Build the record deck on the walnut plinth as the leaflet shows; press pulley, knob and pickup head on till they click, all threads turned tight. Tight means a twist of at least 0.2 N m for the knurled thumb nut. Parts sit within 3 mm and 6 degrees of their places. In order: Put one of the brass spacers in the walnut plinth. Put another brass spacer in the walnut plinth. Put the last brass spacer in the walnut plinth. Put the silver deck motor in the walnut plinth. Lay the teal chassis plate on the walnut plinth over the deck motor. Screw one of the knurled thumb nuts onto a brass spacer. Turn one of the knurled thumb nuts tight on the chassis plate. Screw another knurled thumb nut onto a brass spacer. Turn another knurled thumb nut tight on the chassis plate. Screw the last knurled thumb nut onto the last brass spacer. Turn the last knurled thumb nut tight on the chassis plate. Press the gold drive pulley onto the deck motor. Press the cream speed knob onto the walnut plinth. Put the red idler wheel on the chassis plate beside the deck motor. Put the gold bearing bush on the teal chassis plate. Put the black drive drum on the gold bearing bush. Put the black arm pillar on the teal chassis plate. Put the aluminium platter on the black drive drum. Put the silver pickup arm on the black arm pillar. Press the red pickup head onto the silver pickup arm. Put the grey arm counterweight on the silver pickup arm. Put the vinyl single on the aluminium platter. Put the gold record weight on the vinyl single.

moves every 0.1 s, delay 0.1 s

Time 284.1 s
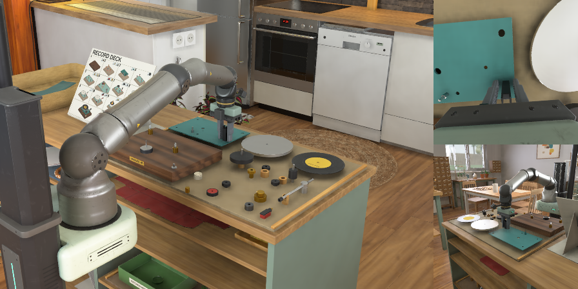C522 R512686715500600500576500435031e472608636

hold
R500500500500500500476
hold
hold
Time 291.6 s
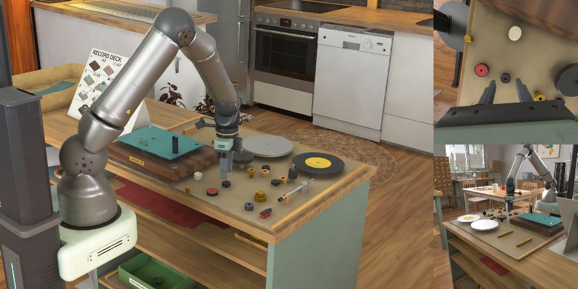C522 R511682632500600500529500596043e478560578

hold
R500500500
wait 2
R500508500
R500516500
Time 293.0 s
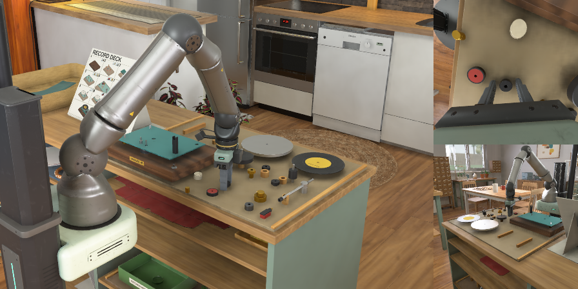C522 R512691632500600500529500596042e482564581

hold
hold
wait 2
R498494503
R495487507500499500500
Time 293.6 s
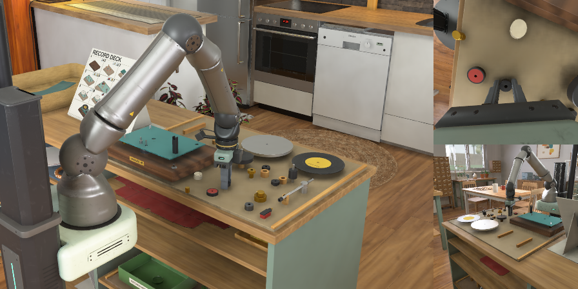C522 R511691632500600500529500596026e482563581

R487481517500494500500
R478478528500487500500
R473479533500482500500
R472482535500478501500
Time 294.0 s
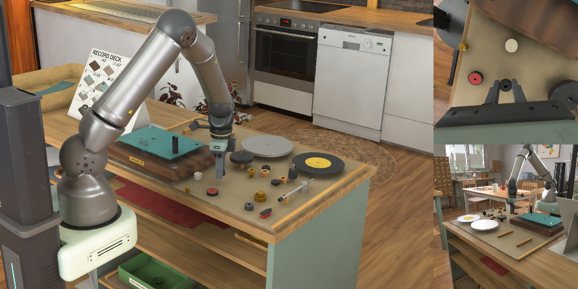C522 R504682641500600500515500599026e476560583

R471484537500475501500
R471485538500473500500
R471486537500472500500
R470487538501471500500
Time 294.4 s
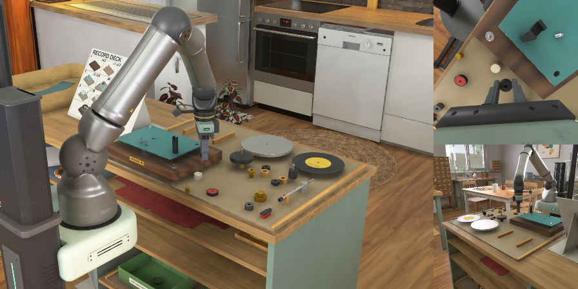C522 R491675658500600499476501597026e475561589

R470488538501470500500
R470488538500469500500
R470489538500469500500
R470489538500469501500
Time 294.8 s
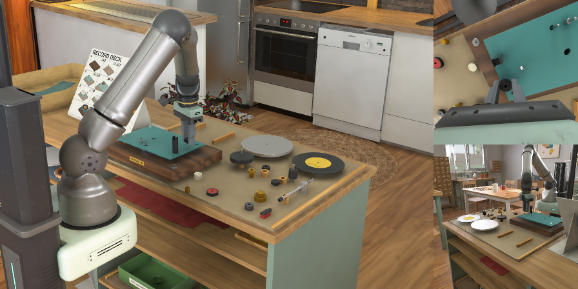C522 R479670673500600500439500579026e475564596

R470490538500469500500
R470491539500470500500
R469492539501472500500
R470493538501474500500
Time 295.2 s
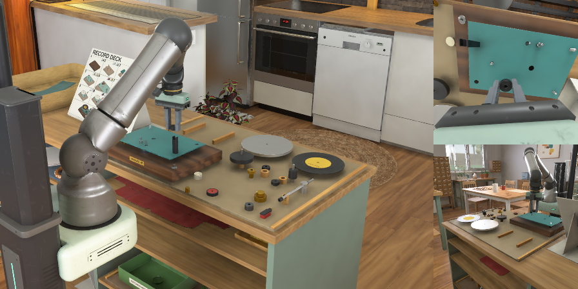C522 R464665692500600499407500536026e474573611

R470494538500476500500
R470496539500478500500
R472499535500482500500
R476502529501487500500
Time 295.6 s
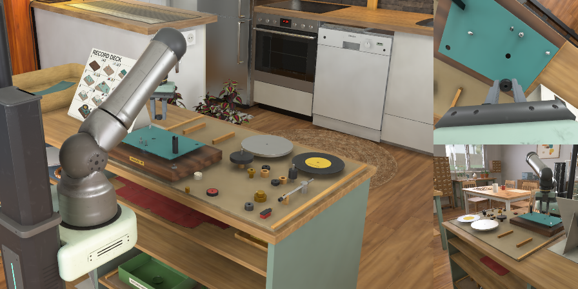C522 R450663709500600499400500501026e467583625

R484505520501493500500
R492506512
R497505506
R498504501
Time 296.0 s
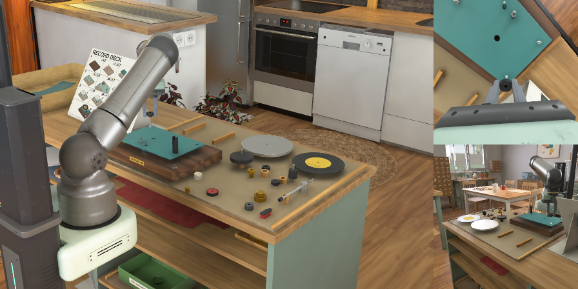C522 R444665717500600500400500492026e464588631

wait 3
R500500500
hold
hold
R500507500
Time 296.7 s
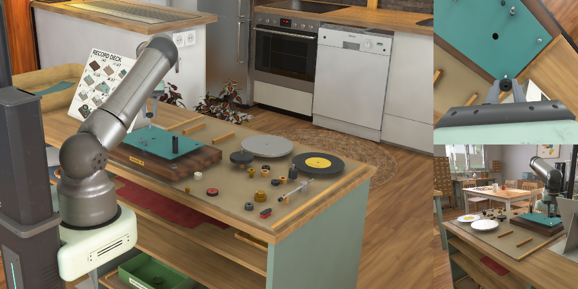C522 R444665717500600500400500492026e464588631

R501514500
R501516500
R500515500e504509503
R500512500
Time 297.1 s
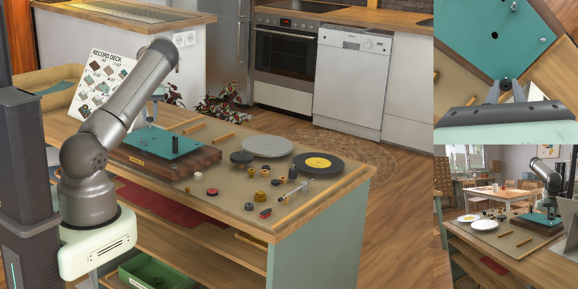C522 R444671717500600500400500492026e465591632

R500509500
R500505500
R500504501
hold
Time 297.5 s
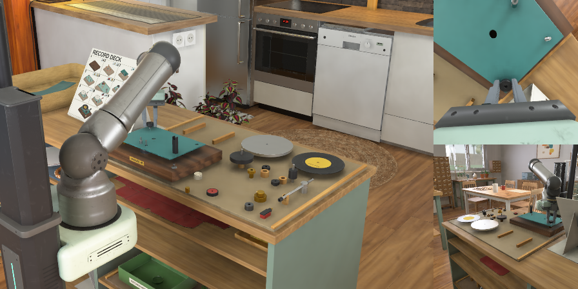C522 R444675717500600500400500492026e465592633

hold
R500501500500524500500
R500501500500548500500
R500501500500555500500
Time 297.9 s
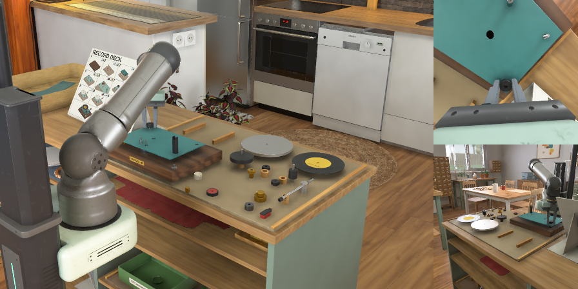C522 R444675717500600500402500518026e463590633

R501501500500555500500
R501501500500556500500
R501501500500556500500
R501501500500556500500
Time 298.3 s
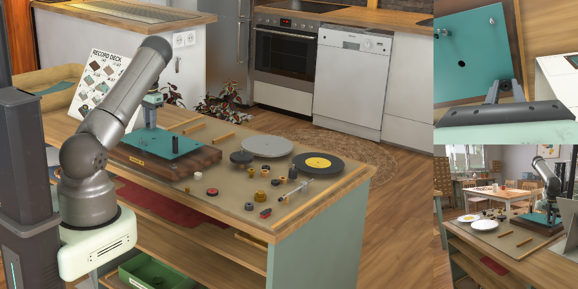C522 R444675717499600500449500586026e458586633

R501501500500556499500
R501500500500556499500e489494501
R501500499500556500500
R501500499500555500500
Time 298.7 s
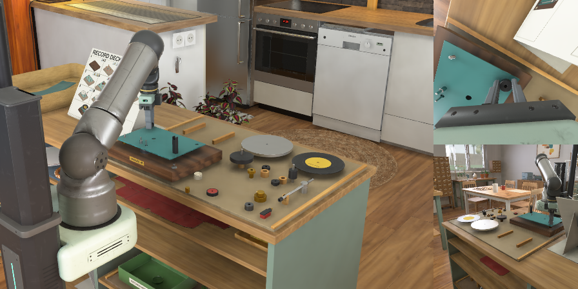C522 R444675717500600500523500597026e454584633

R501500499499556500500
R501500499499556500500
R501500499499555500500
R501500499499556500500
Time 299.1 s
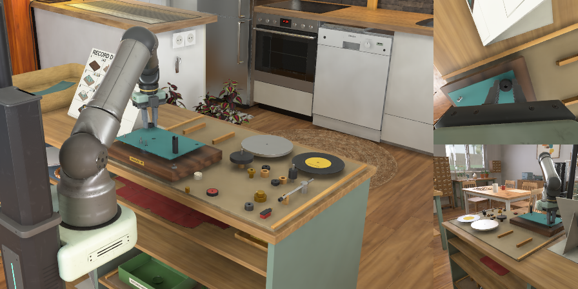C522 R444675717500600501593500536026e446581634

R500500499499556500500
R500500499500556500500
R500500499500556500500
R500500499499555500500
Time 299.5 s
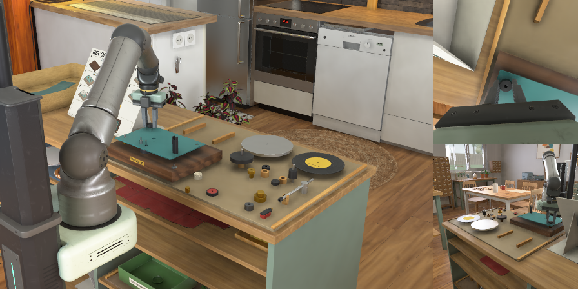C522 R444675717500600501588501452026e439579635

R500500499499555500500
R500500499500556500500
R500500499500556500500
R500500500499556500500
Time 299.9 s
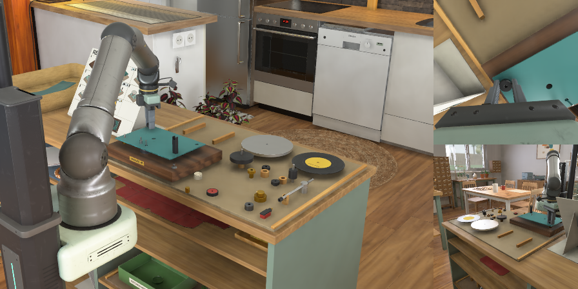C522 R444675717500600500531500405026e434579635

R500500500500556500500
R500500500500556499500
R500500500500555499500
R500500500500555500500
